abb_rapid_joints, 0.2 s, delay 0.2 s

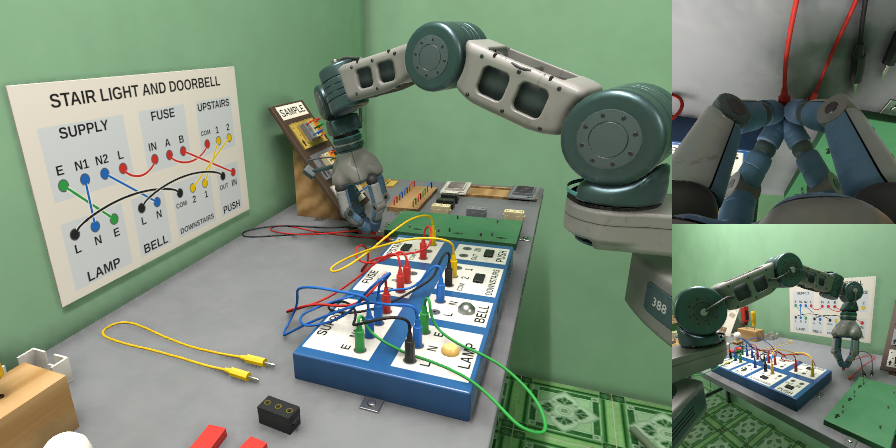R joints 33 20 61 52 33 77 73, 416 -503 51, -22 9 -97, -91 -39 17, 2, tips 0 -12 158, 13 0 159, 0 9 157, -9 0 157. Torso joints 572. Base. Camera 651 449 396, -16 -93 -33, -98 18 -5
MoveAbsJ [33.0,20.5,61.2,51.6,32.8,77.1,72.6], vmax, fine, tool0;
g_MoveTo 2.0;
Set_thumb [0.0,-12.4,158.2];
Set_index [12.9,0.0,159.0];
Set_middle [0.0,8.6,157.1];
Set_ring [-9.0,0.0,157.4];
Set_torso [572.0];
Set_base [0.0,0.0,0.0];

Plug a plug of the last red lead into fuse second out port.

MoveAbsJ [20.0,40.8,42.8,66.1,14.9,74.7,72.1], vmax, fine, tool0;
g_MoveTo 0.0;
Set_thumb [0.0,8.9,144.9];
Set_index [-19.2,0.0,136.9];
Set_middle [0.0,-19.4,137.0];
Set_ring [19.6,0.0,137.1];
